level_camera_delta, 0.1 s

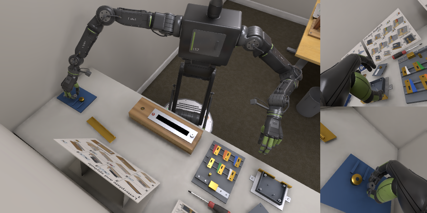R -488 975 737, -1 100 1, -55 0 -83, 14, tips 16 31 124, 23 60 125, 6 60 126, -10 40 63, -21 39 56. L 485 851 365, -15 87 -48, 29 50 82, 60, tips 15 -9 124, 23 -85 126, 6 -85 125, -10 -40 66, -22 -39 59. Base. Camera 1007, 2 83 56, 100 -3 0

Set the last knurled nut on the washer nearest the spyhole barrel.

R500482500500500500486t501512496i499495498m500493497r500500498l501500499 L500500500500500500499t500500500i500500500r500500500l500500500
